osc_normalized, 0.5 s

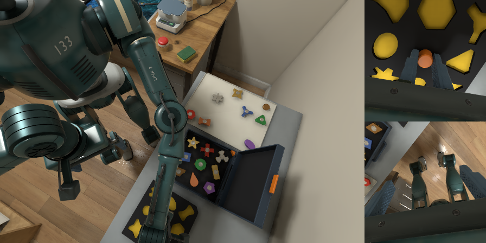R 352 9 293, 0 0 -100, 0 -100 0, 110. L 585 43 25, 0 0 -100, 53 -85 0, 23. Base. Camera 517 155 731, -32 18 -93, 47 88 1

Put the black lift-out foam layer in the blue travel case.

[0.000, 0.000, 0.000, 0.000, 0.000, 0.000, -1.00, -0.029, 0.063, 0.289, 0.001, -0.001, 0.006, 0.60, 0.000, 0.000, 0.000]
